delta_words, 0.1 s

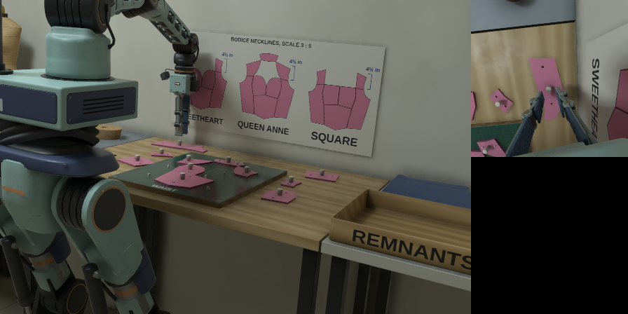R -155 354 1858, 0 100 0, 33 0 95, 29. Base. Camera 417, 2 23 97, 100 -7 0

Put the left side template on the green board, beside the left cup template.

R left 2 down 9 B500500500
